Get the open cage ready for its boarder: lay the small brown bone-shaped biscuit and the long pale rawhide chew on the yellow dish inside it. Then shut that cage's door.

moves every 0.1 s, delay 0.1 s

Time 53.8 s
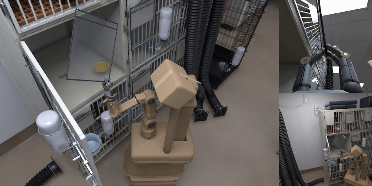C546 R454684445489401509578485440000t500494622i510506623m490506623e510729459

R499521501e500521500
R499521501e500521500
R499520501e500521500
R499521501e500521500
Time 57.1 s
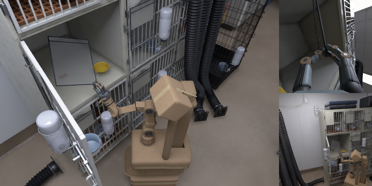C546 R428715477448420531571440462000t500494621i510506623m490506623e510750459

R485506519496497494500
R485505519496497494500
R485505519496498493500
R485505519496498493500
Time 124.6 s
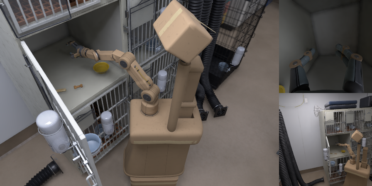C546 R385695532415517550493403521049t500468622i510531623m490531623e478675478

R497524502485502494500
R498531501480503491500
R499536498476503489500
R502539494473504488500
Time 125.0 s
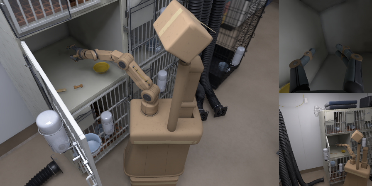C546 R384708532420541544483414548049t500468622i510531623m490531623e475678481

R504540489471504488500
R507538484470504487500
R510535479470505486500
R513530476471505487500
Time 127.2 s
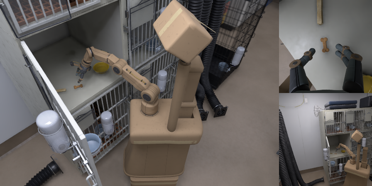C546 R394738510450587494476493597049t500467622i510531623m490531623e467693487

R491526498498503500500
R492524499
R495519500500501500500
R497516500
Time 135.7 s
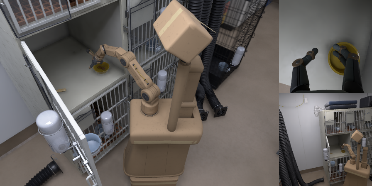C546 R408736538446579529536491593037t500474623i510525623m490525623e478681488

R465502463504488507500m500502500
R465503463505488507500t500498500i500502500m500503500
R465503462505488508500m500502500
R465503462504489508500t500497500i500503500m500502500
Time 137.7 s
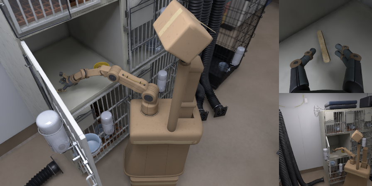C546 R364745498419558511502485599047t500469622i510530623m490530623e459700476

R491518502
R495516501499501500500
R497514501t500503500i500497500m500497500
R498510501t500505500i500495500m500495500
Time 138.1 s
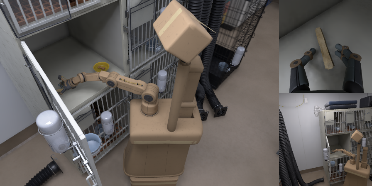C546 R361753498419557511504487599045t500470622i510529623m490529623e457709476

R499507501t500505500i500495500m500495500
R499503501501499500500t500505500i500495500m500495500
Rt500505500i500494500m500495500
R500503502502499499500t500506500i500494500m500495500
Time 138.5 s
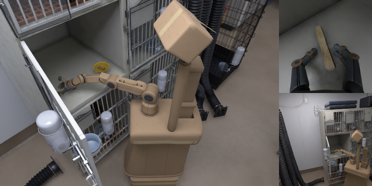C546 R361753498419557511503486599037t500473623i510524623m490525623e457712477

R500503501502498499500t500506500i500494500m500495500
R500503501502498499500t500506500i500494500m500495500
R500503502503498499500t500506500i500494500m500494500
R500503501503498499500t500506500i500494500
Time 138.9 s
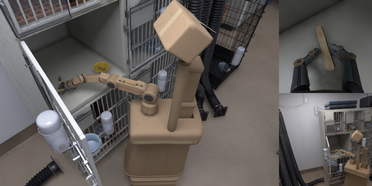C546 R361753498419557510501483599026t500479623i510517623m490521624e457712477

R500503501503498499500t500506500i500494500m500494500
R499503502503498500500t500506500i500494500m500494500
R499503502503499500500t500501499i500494499m500498499
R500500502t500505499i500497499m500496499
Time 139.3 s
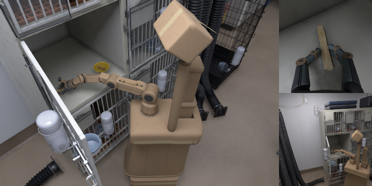C546 R361753498418557511498479598018t500482623i510512624m490518624e457711477

R500496501t500512496i500493497m500491497
R500487501t500519492i500489495m500486495
R500478501t500515494i500490496m500489496
R501475501t500509497i500494498m500491497
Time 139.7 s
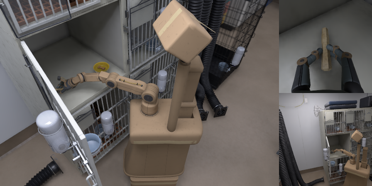C546 R361748498419557511498478598010t500487621i510507622m490516623e457708476

R501476500t500510496i500495498m500488496
R500482500i500494498
R500488500t500511496
R500494501i500495498
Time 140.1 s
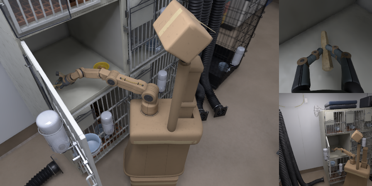C546 R361740498419557511498478598009t500487622i510506622m490516623e458704476

R500497501
hold
hold
hold
R504495502499500498500
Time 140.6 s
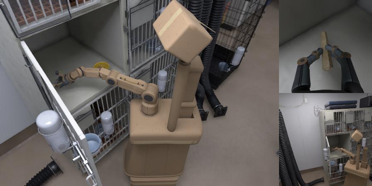C546 R361739498419557511498478598009t500487622i510506622m490516623e458704476

R509491505499501497500
R518492513499502497500
R528497520499504496500
R535500524499505496500t500512495m500487495
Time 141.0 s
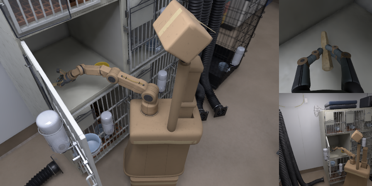C546 R367736502421560512500480598009t500487622i510506622m490516623e462694478

R538501527499505496500t500514493i500494497m500485494
R539501529499506497500t500515493i500492497m500484494
R539501529499506498500t500516492i500492496m500483493
R540502528499506499500
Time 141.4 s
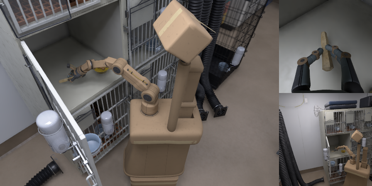C546 R383737513425564517507481598007t500488621i510504621m490516623e472682481

R540502528499506499500t500515493i500494497m500482493
R540502529499506500500
R539502529500506501500
R539502528501506502500
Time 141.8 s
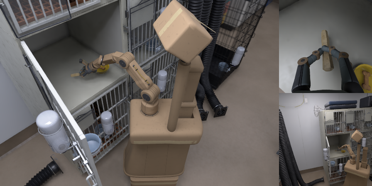C546 R403737527427564524517483597003t500489621i510497618m490517623e481676484

R539502528502506503500
R539502528502506504500
R539502528503506505500
R538502529504506505500t500513494i500499500m500481493
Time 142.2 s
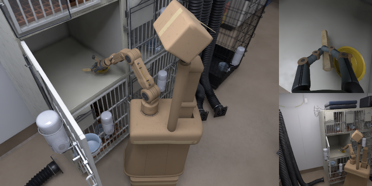C546 R418737538425559531525482595003t500489621i510497618m490517623e489673488

R536502528504506505500
R529502522504505504500
R520501515504503503500
R510501508t500511495i500501500m500482493
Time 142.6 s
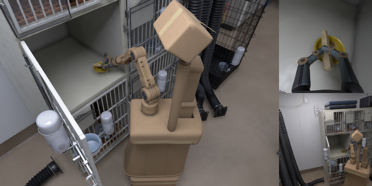C546 R433738549424551540533478592004t500489621i510497618m490517623e495673492

R503501503501501501500t500506498i500505502m500486495
Rt500504499i500506503m500488496
hold
Rt500506498
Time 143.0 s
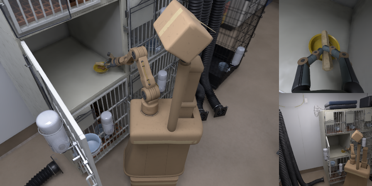C546 R435738550424550541535477591007t500487622i510501620m490516623e495673492

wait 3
R499500500
hold
hold
R499505499
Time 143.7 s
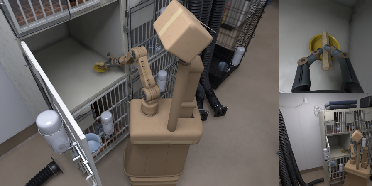C546 R435738550424550541535477591008t500487622i510503621m490516623e495673492

R499511499
R499515499
R499517498
R499513499
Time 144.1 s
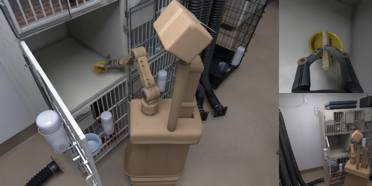C546 R434745549424550541534477591008t500487622i510503621m490516623e494676495

R499507500
R499503500
Rt500509496i500498499m500488496
Rt500511495i500497498m500486495
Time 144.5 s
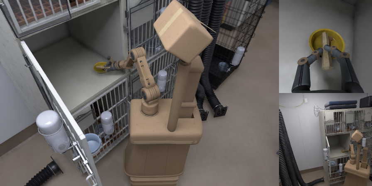C546 R434745549423549541535477591008t500487622i510503621m490516623e493676495

Rt500512495i500496498m500485495
Rt500509496m500488496
R500501500t500503499i500501501m500496499
R500500500t500499500i500503501m500500499
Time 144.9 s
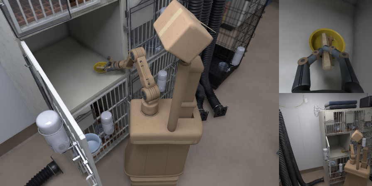C546 R434745549424549541535477591006t500488622i510500619m490517624e493676495

Rt500498500i500504501m500501499
Rt500498500i500504501m500501500
R499500501t500497500i500504501m500502500
Rt500494500i500510501m500505500
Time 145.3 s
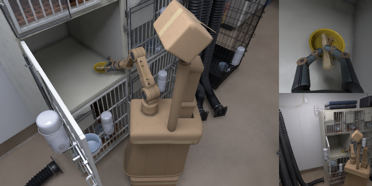C546 R434745549424550541535477591012t500485622i510504620m490519623e493676495

Rt500489500i500519502m500510500
Rt500491500i500518502m500508500
Rm500504500
R499499500m500499500
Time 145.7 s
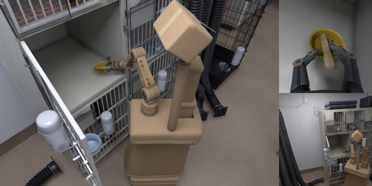C546 R434745549424550541535477591034t500475622i510521623m490527623e493676495

R500494500
R501488499i500502500
R501478499
R501471497499500500500t500501500i500500501
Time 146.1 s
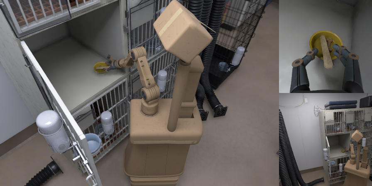C546 R435740549424550541534477591036t500475622i510524623m490525623e495673492

R499469488495498502500m500499500
R496470477491497505500t500502500i500498500m500497500
R492475465487496508500t500504499i500497499m500496499
R489480456483494510500t500502500i500497500m500498500
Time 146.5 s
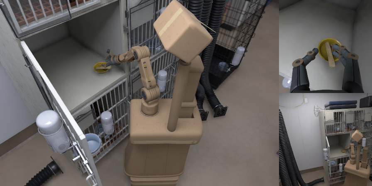C546 R434727539419549532532491594032t500477622i510523623m490523623e499667483

R488483452481493511500t500502500i500497500m500498500
R488484452481493511500t500506499i500495499m500495499
R488483452481493511500t500501500i500499500m500499500
R488483451481492511500t500505499i500496499m500496499
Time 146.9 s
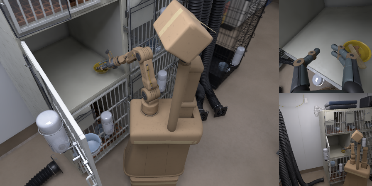C546 R429719517410541512523522595024t500481621i510519623m490520623e502663475

R488484451481492511500t500500501i500499501m500499501
R488484452481493511500t500502500i500498500m500498500
R488483453480493511500t500507498i500494499m500494499
R488482453480492512500t500502500i500497500m500497500
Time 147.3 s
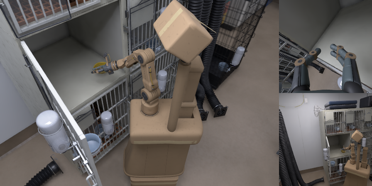C546 R424711496404527493508550586019t500483621i510517623m490517623e504661469

R488480453479492513500t500503499i500497499m500497499
R488478454478492513500t500499502i500500501m500500501
R488476456476492514500t500501500i500499500m500499500
R488474458475491515500t500506498i500495499m500495499
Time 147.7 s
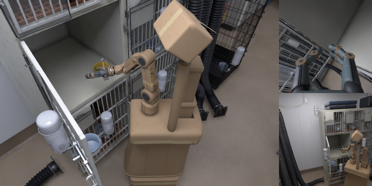C546 R419701475403503477487575565015t500485622i510514623m490515623e503661466

R489471460474490516500t500502500i500497500m500496500
R489468462473490517500t500504499i500497499m500497499
R489468464472491518500t500498502i500500501m500500501
R489468464472491518500t500502502i500497501m500497501
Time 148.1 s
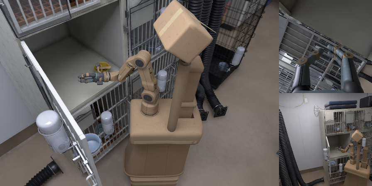C546 R415687457410468469460587528008t500489621i510511622m490511622e496662465

R489467464472490517500t500502501
R489468465473491517500t500504500i500495500m500495500
R491475472478493514500t500505500i500495500m500495500
R494483481484495510500t500505500i500495500m500495500
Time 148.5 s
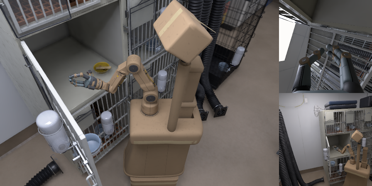C546 R411673442425438476439578489001t500492622i510507623m490507623e486666458

R497491491491497505500i500497500
Rt500507496i500494497m500494497
Rt500515492i500488494m500488494
Rt500521486i500482490m500482490
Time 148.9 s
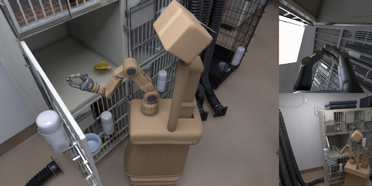C546 R411670439429433479436574481000t500498620i510502622m490502622e484667456

R499500501t500515492i500487494m500488494
Rt500507497i500494498m500494498
Rt500498501i500501501m500501501
R500504502t500498501i500501501m500502501e500504500
R499508502t500498500e500508500
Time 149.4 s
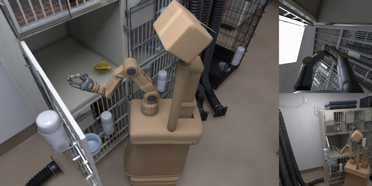C546 R411671439429433479436574481000t500499620i510501622m490502622e484668456

R499512501e500512500
R500516501e500516500
R500520501e500519500
R499522501e498521500
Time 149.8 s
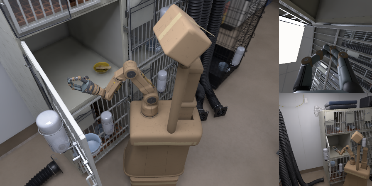C546 R411677439429433479436574481000t500497620i510502623m490502622e484674456

R499524501e496522499
R499523502i500500499e497521500
R499521502e499520500
R500519501i500501500e500520500
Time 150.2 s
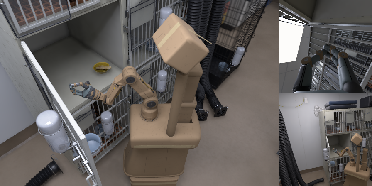C546 R410687439429433479436574481000t500497620i510502622m490502622e483684456

R500520501e500520500
R500519501e501520500
R499519501e501520500
R499521501t500499500e499521500
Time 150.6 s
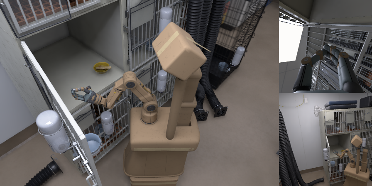C546 R411697439429433479436574481000t500497620i510502622m490502622e483692456

R499521501e499521500
R500519501e501520500
R500520501m500501500e500520500
R500520501e499520500
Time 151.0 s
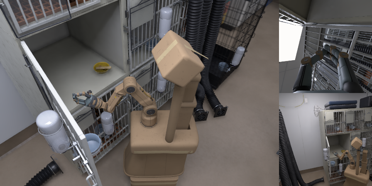C546 R411705439429433479436574481000t500497620i510502622m490502622e483701456

R499519502e500519500
R499519502e500519500
R499519501e500519500
R500519501e501519500
